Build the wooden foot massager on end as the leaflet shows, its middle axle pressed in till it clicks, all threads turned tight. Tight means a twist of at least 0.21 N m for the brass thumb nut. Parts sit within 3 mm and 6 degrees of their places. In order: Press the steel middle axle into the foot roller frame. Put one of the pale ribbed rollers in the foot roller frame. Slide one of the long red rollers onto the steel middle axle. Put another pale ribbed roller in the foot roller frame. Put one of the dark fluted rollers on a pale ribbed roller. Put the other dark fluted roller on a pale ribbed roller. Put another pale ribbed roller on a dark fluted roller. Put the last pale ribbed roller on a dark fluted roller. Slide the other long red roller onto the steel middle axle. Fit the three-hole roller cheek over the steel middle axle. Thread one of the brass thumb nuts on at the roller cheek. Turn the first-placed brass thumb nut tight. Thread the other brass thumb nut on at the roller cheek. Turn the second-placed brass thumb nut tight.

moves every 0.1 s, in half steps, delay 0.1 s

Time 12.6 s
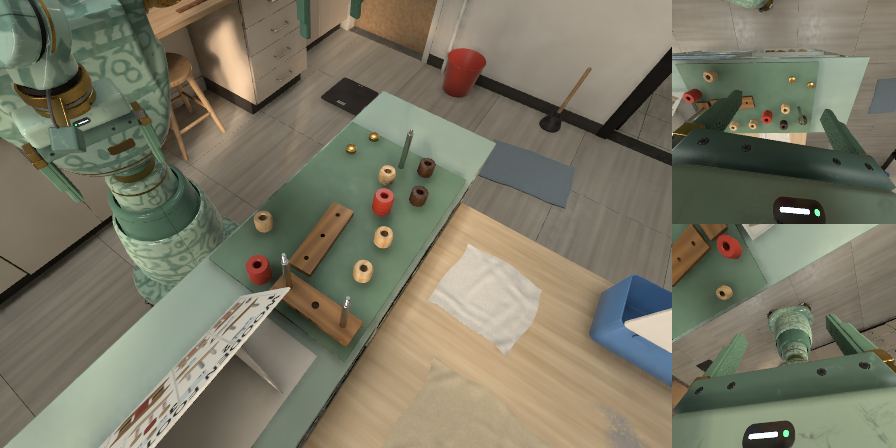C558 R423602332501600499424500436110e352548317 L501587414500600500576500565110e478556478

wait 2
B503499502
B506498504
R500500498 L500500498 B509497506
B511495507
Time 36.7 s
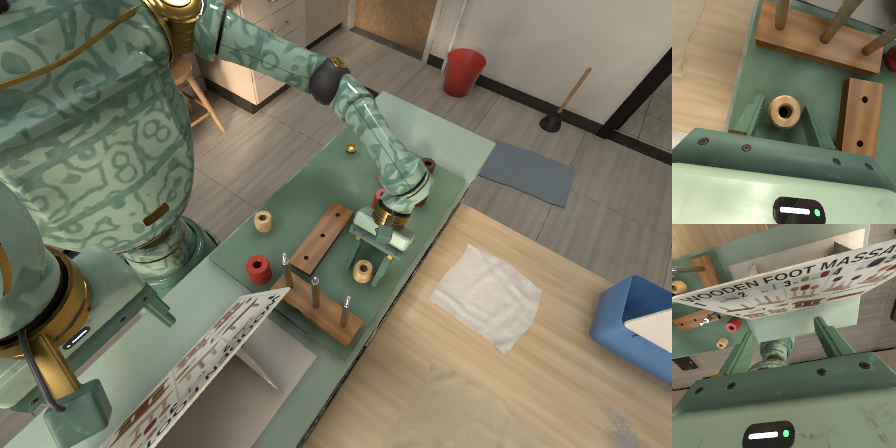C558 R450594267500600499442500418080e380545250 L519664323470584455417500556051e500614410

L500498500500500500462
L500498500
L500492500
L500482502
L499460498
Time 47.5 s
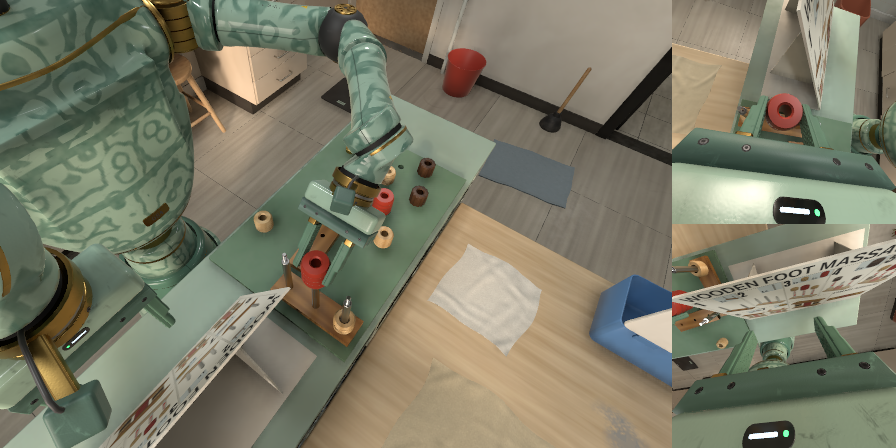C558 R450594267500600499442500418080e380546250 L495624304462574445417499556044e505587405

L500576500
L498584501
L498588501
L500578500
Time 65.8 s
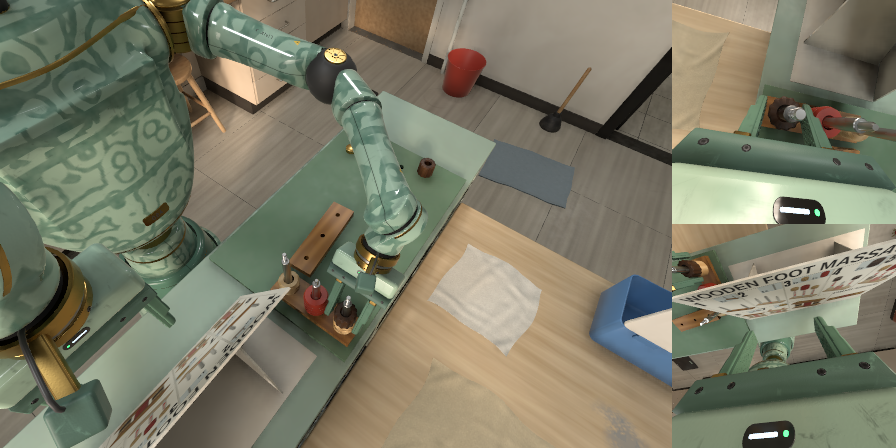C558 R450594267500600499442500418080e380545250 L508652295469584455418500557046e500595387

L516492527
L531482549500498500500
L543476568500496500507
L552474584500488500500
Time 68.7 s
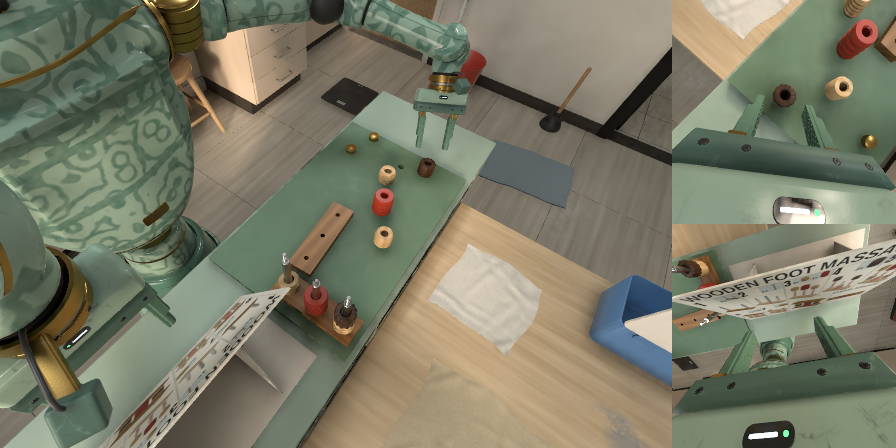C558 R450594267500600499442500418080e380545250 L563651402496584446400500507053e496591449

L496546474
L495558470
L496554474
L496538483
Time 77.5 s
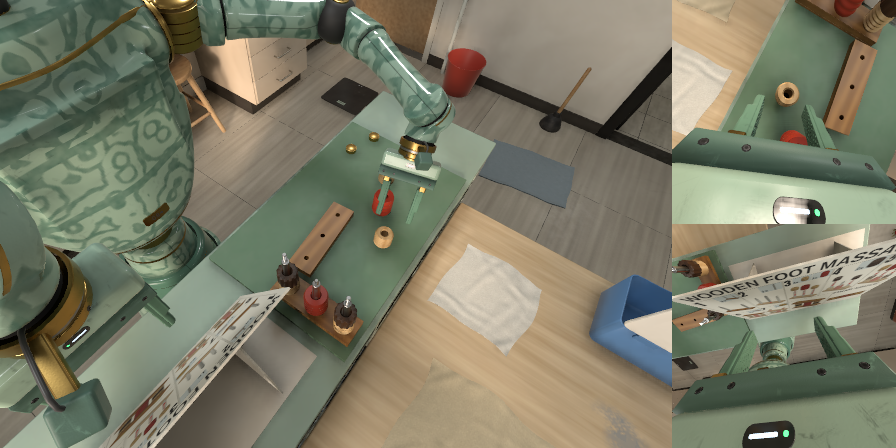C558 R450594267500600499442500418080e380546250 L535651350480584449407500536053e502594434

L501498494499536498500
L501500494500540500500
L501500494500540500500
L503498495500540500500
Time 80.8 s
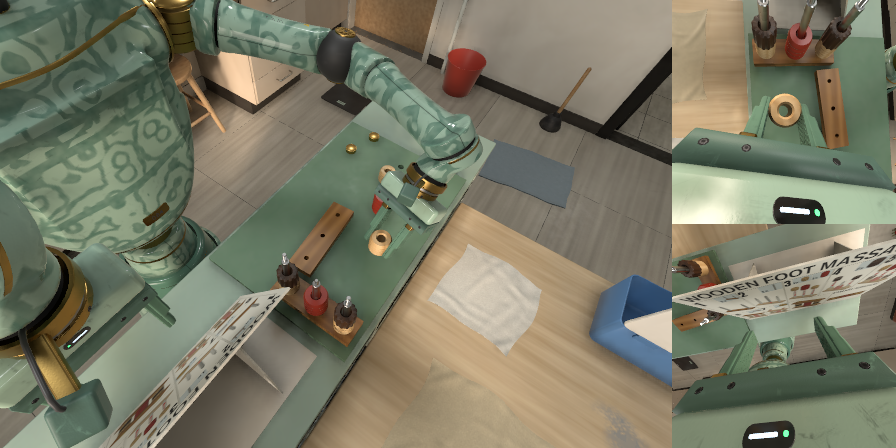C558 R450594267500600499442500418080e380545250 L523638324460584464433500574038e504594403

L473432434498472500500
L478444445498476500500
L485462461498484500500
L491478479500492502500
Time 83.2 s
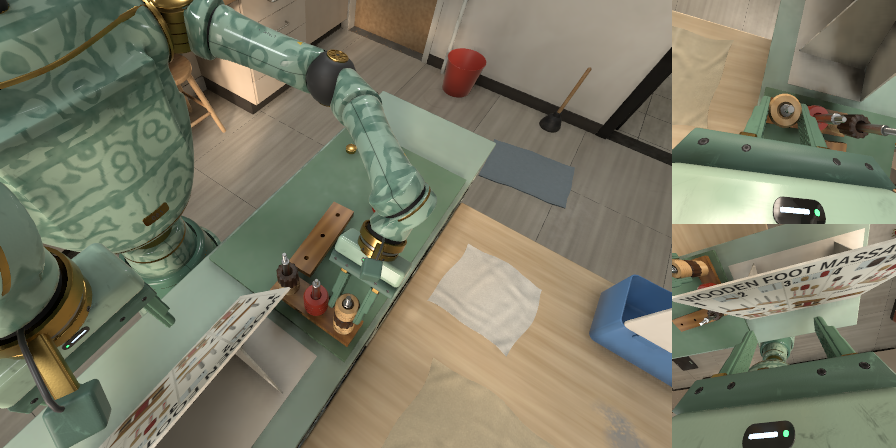C558 R450594267500600499442500418080e380545250 L509643296469584455417500556038e500597388

L500500500500500500508
hold
hold
L500496502
L505494512
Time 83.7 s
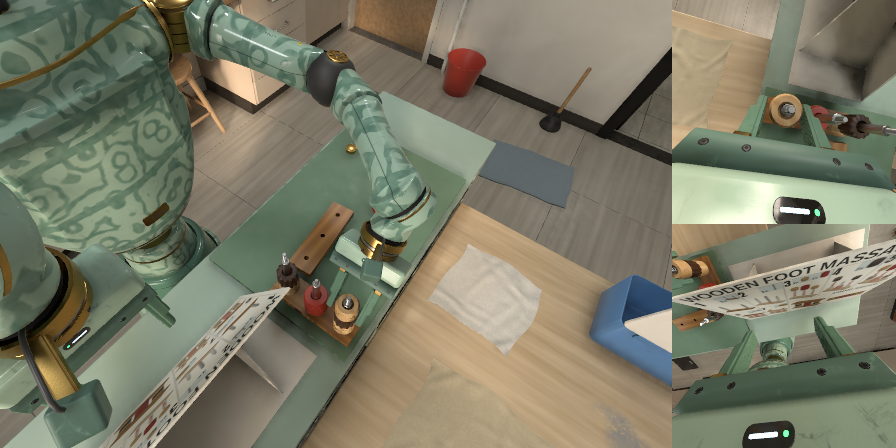C558 R450594267500600499442500418080e380545250 L509643296469584455417500556046e500597388

L515492524
L528486546
L541482568
L543490586
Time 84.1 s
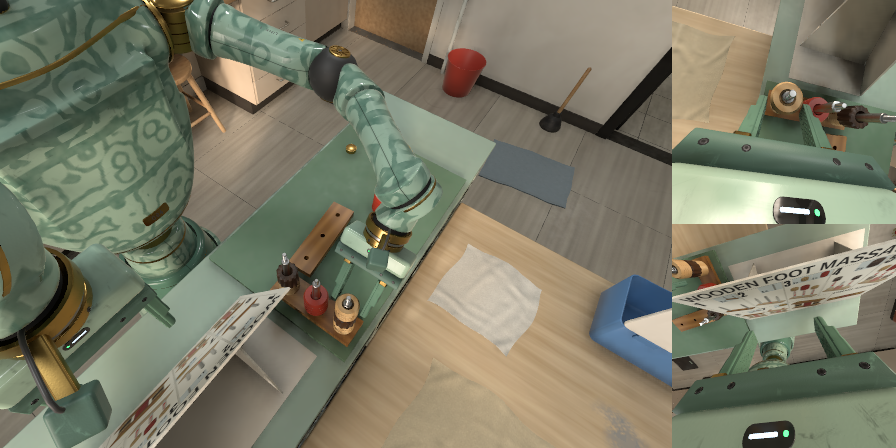C558 R450594267500600500442500418080e380545250 L511642299469584455417500556046e502596392

L536502597500500500507
L531510602
L529512604
L529514604
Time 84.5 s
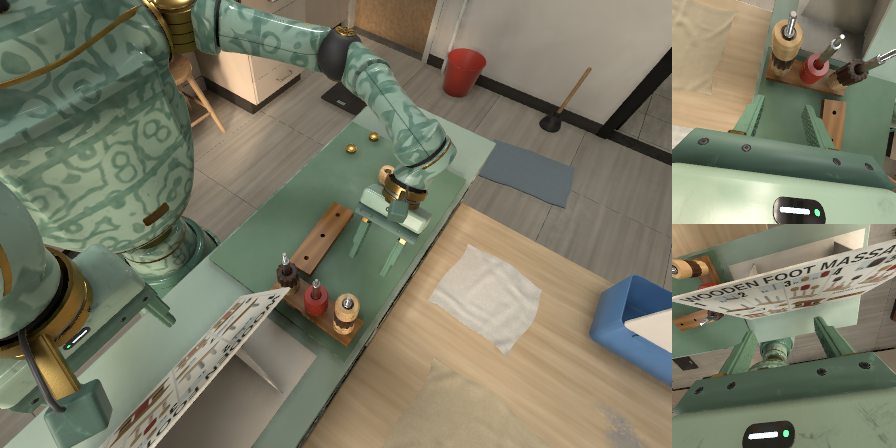C558 R450594267500600500442500418080e380545250 L519640317470584455417500556053e505597409

L529514604
L529514604
L529514604500500500500
L529514604
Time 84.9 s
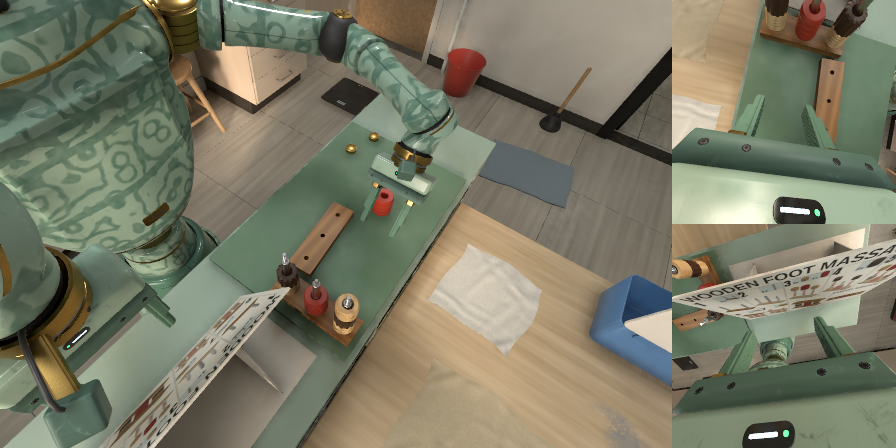C558 R450594267500600500442500418080e380545250 L526643341470584455417500556053e503598426

L527512603
L529512604
L529514604
L529514604
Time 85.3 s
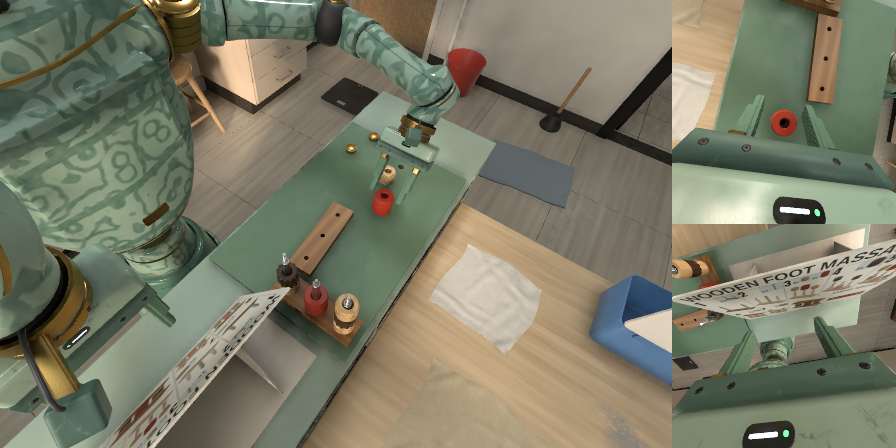C558 R450594267500600500442500418080e380545250 L531646360470584454417501556053e500597441

L527514601
L528512597
L524512588
L518508564
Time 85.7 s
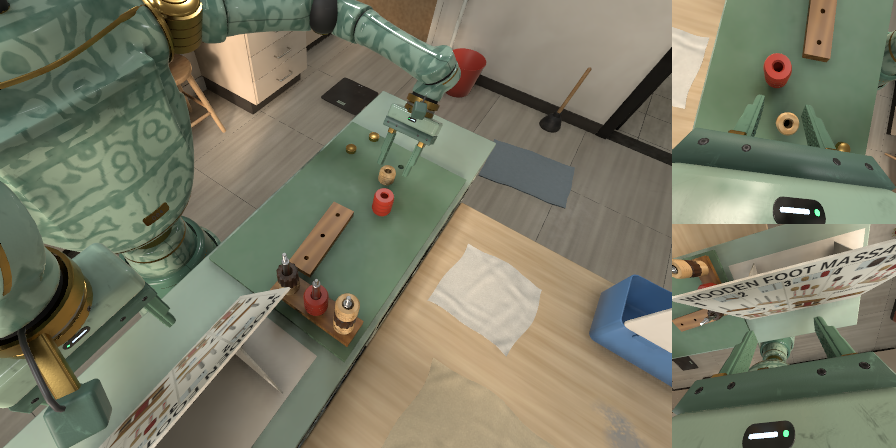C558 R450594267500600500442500418080e380545250 L538649384470584455417500556053e495596450

L511506540
L506502520
hold
hold
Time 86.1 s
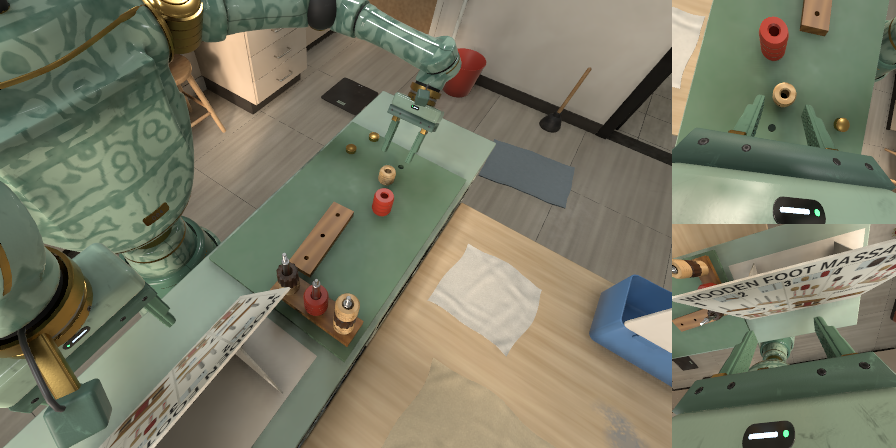C558 R450594267500600499442500418080e380545250 L540650394469584455417500556053e494596452

hold
L496512493
L489528485e500502498
L483548477
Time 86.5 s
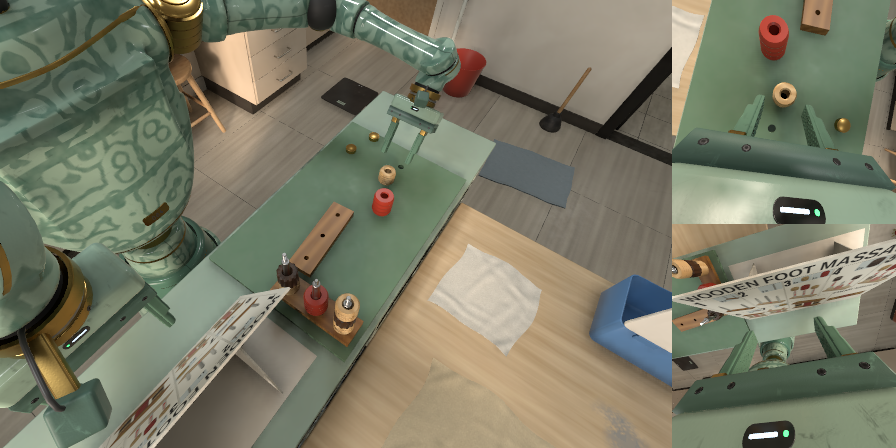C558 R450594267500600499442500418080e380545250 L540652393469584455417500556053e494596452

L480556473
L481552475
L486536482
L492518492
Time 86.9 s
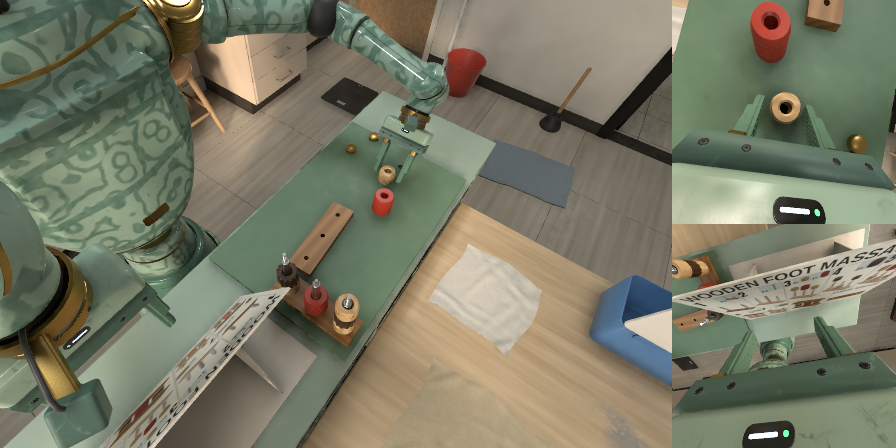C558 R450594267500600499442500418080e380545250 L536663388469584455417500556053e494599451

hold
hold
hold
L500498500500500500460
L500498500500500500460
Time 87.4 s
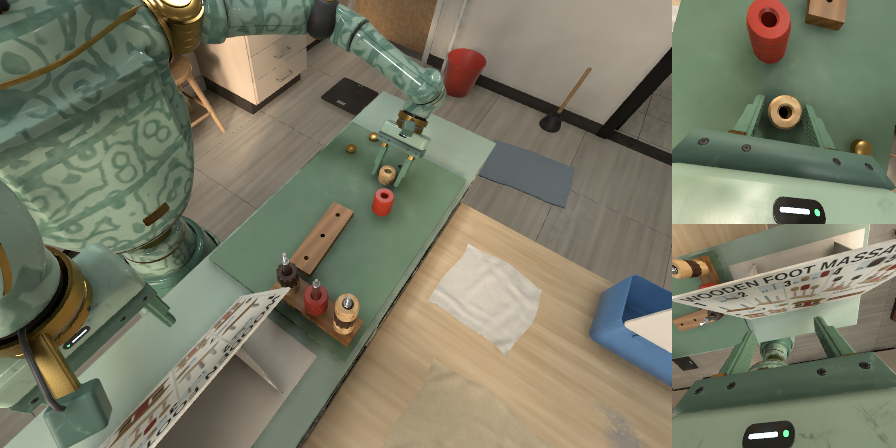C558 R450594267500600499442500418080e380545250 L536664388469584455417500556053e494600450

L500498500500500500460
L500500500500500500490
L500492500500500500490
L498480501500500500490
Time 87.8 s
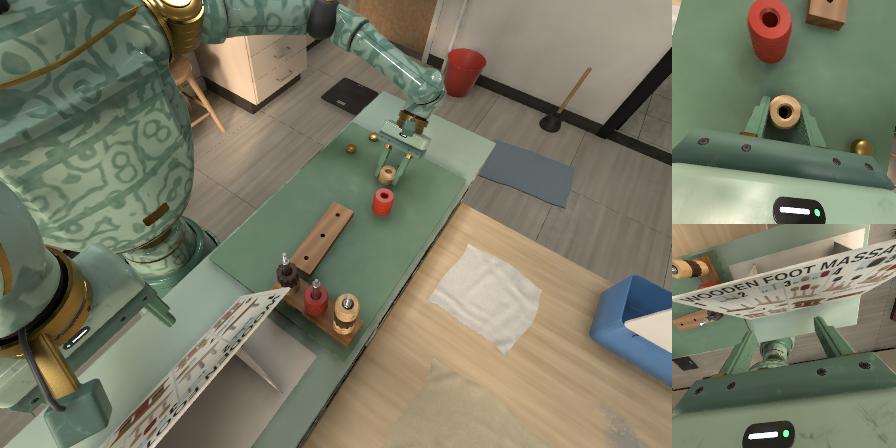C558 R450594267500600499442500418080e380545250 L536664387469584455417500556037e494600450

L495456497
L490432491
L479418474
L464422454
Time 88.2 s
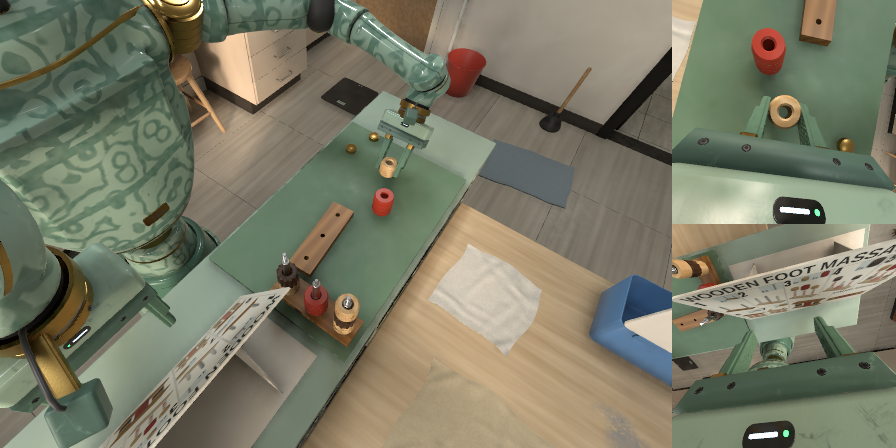C558 R450594267500600499442500418080e380545250 L535654386470584455417500556037e494597452

L451436437
L442450424
L437458419
L437462419
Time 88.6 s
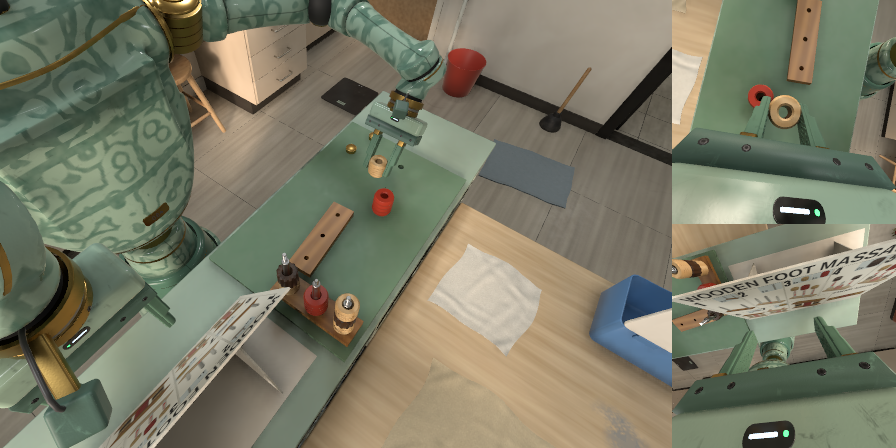C558 R450594267500600499442500418080e380545250 L525641372470584455417500556037e495593452

L437464419
L438464417
L437464419
L437464419
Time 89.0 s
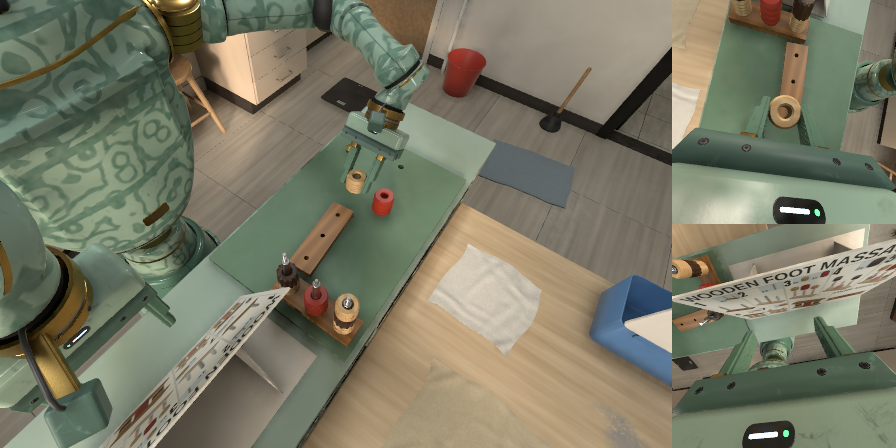C558 R450594267500600499442500418080e380545250 L512634355470584455417500556037e498593446

L437464419
L437464419
L439464421
L442466426500500500500
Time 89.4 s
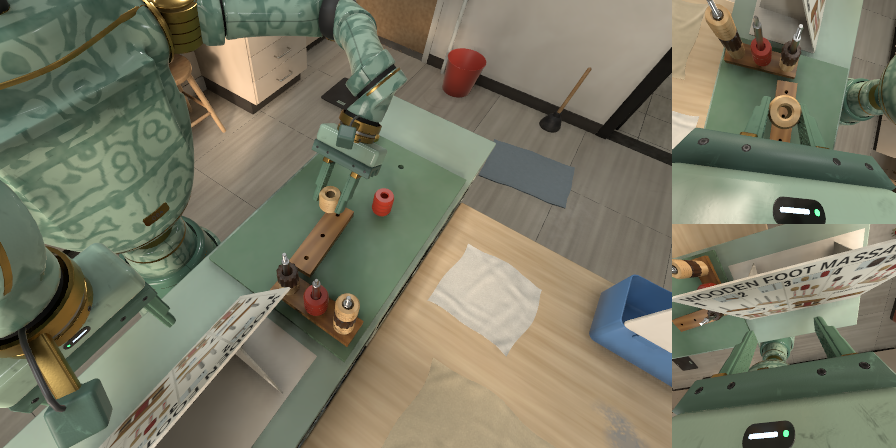C558 R450594267500600499442500418080e380545250 L499627337470584455417500556037e503591434

L453472439
L469480460e507478463
L483488477e503478478
hold
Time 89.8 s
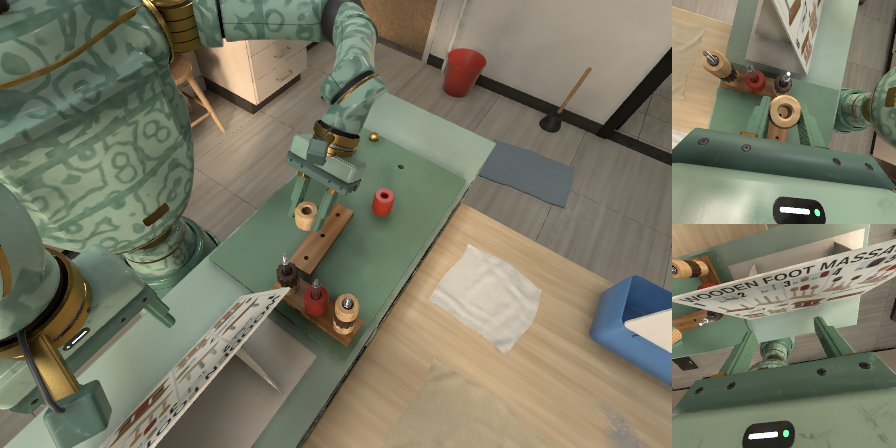C558 R450594267500600499442500418080e380546250 L491622326470584455417500556037e505588422

hold
L500500502
hold
L495498495
L487498485e501486486
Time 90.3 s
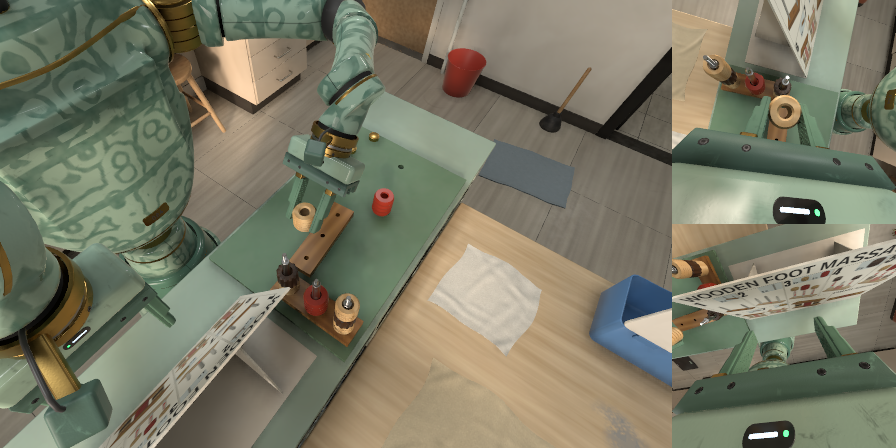C558 R450594267500600499442500418080e380545250 L490622325469584455417500556037e505586421

L476500470e503470472
L466500453e501456453
L463510448e500464449
L471522460e499488461
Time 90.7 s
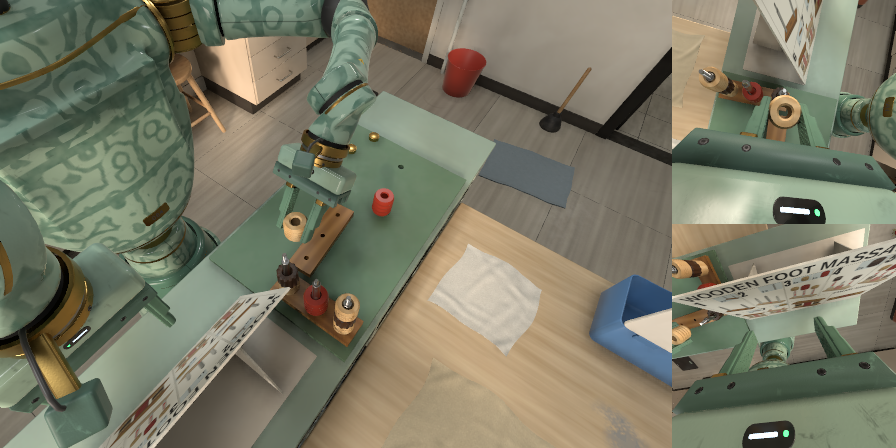C558 R450594267500600499442500418080e380546250 L486622319469584455417500556037e506581415

L482542479e500512475
L494554492e500528490
L498564500
L498568500
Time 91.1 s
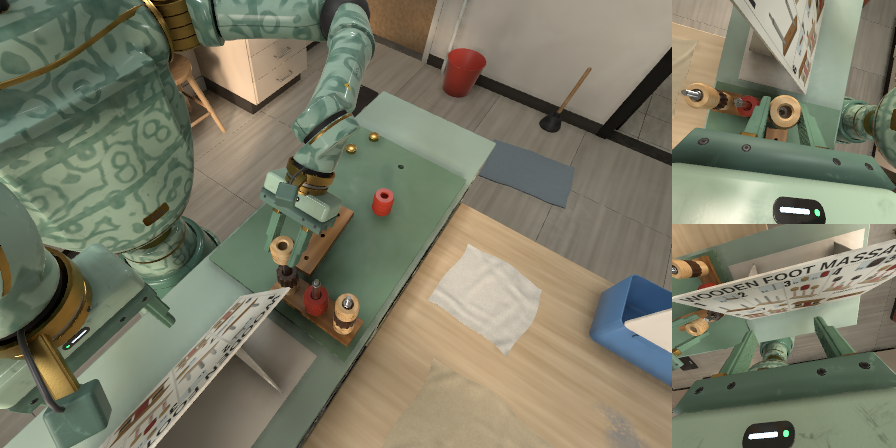C558 R450594267500600499442500418080e380545250 L482630313469584455417500556037e506582409

L500558500
L500542500
L500524502
L498510501
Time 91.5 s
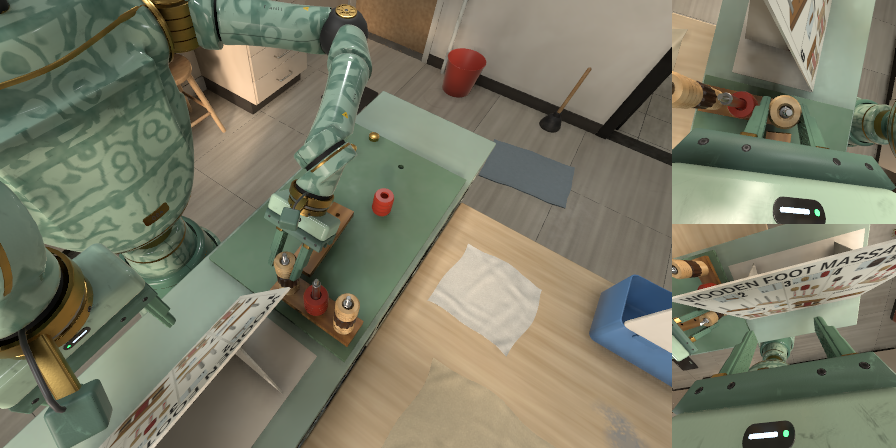C558 R450594267500600499442500418080e380545250 L482642313469584455417500556037e506589409

hold
hold
L500506502502500500510
L498506501502500500509
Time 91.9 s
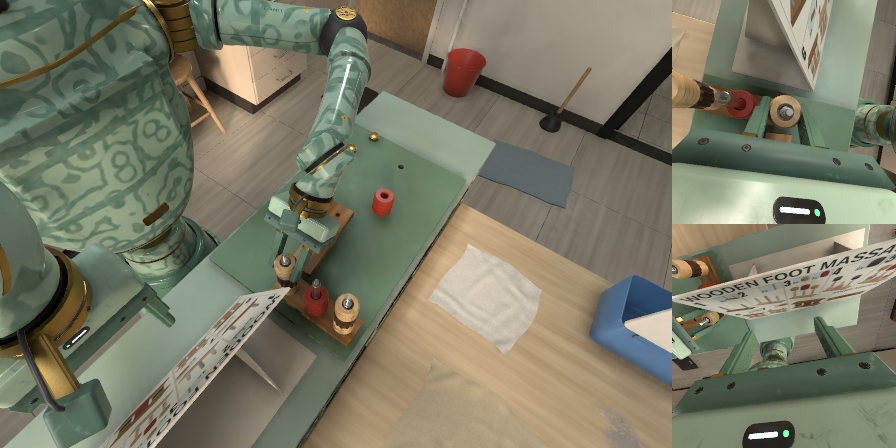C558 R450594267500600499442500418080e380545250 L482642313470584454417501556037e505589409

L498504500
hold
L501496502
L507494512
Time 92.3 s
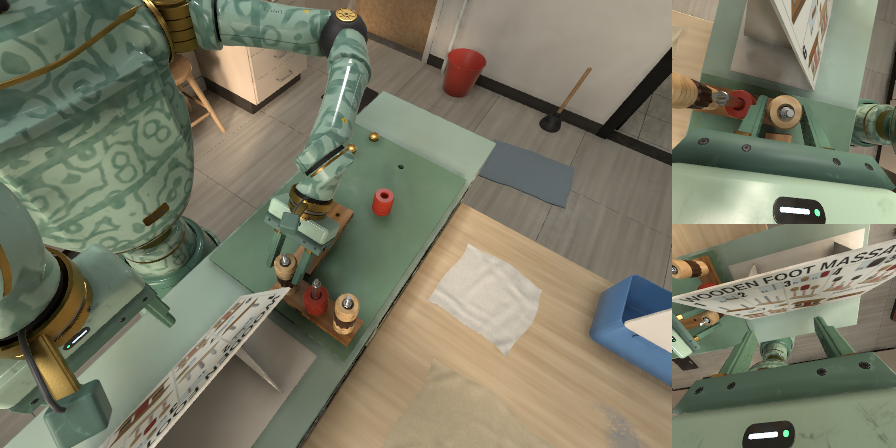C558 R450594267500600500442500418080e380545250 L482643313469584455417500556046e505589409

L515492522
L529486542
L543482562
L556488573
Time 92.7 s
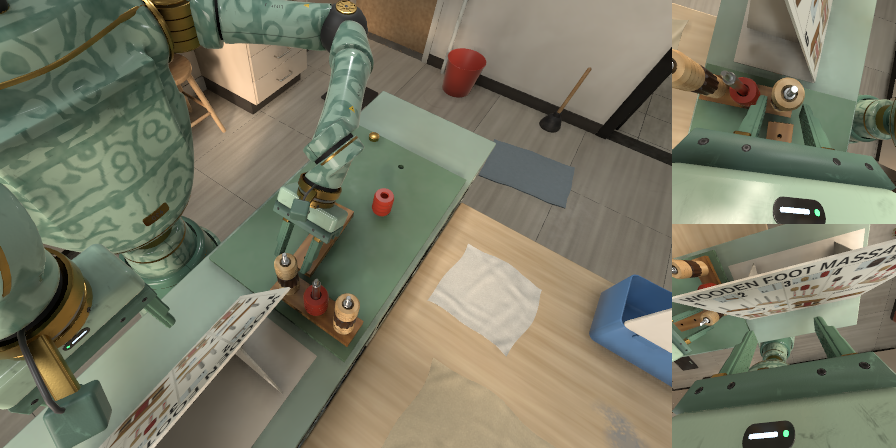C558 R450594267500600500442500418080e380545250 L485642318470584455417500556046e506589414

L566498576500500500513
L572506575
L573510573
L573510573
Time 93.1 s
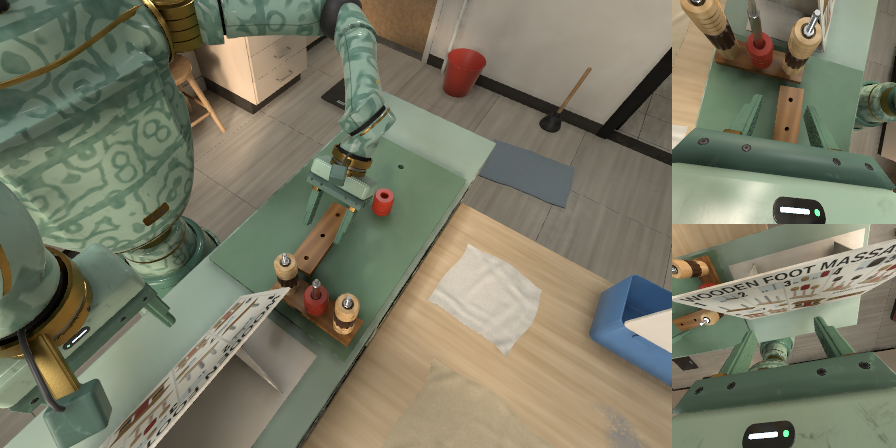C558 R450594267500600500442500418080e380545250 L500641335470584455417500556059e504589429

L572510575
L572510575
L573510573
L573510573
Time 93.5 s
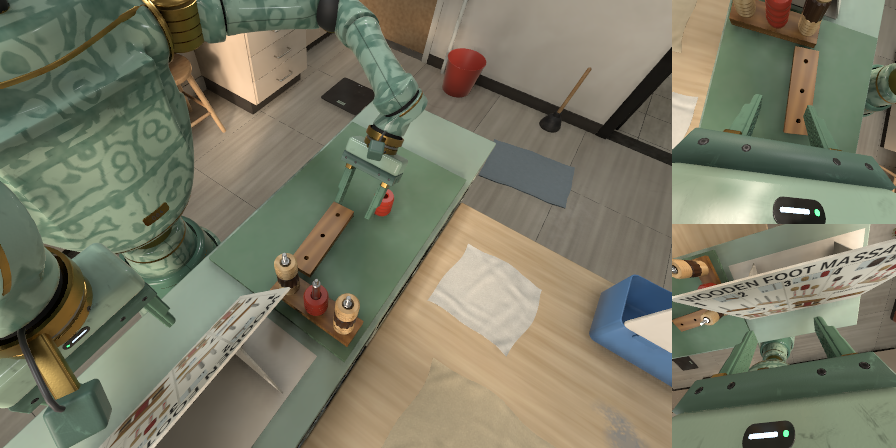C558 R450594267501600500442500418080e380545250 L516643351469584455417500556059e501590439

L573510573500500500500
L568510570
L561508562
L545506546
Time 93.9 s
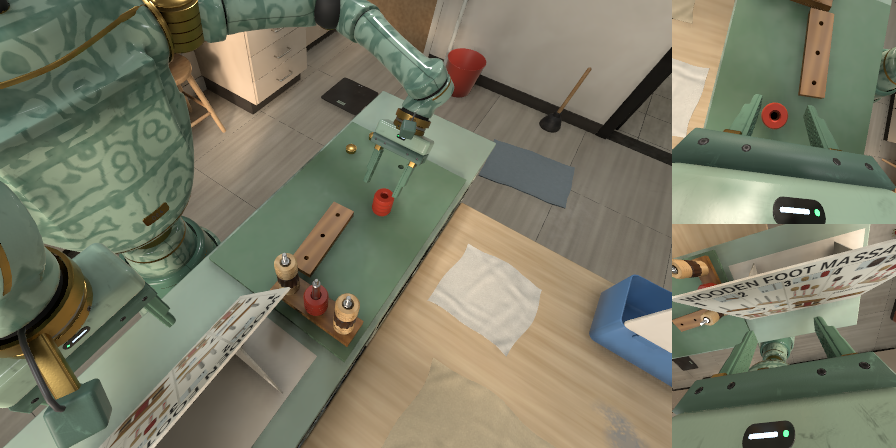C558 R450594267501600499442500418080e380545250 L530645366469584455417500556059e499591443

L528504527500500498500
L511502513
hold
hold
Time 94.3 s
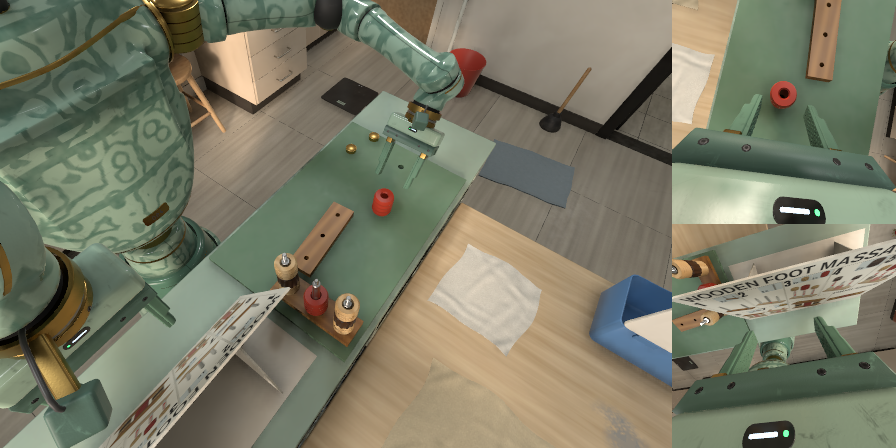C558 R450594267500600499442500418080e380545250 L535646372469584455417500556059e499591444

L500498500
L500500498
L496512493
L491526487
L484546480
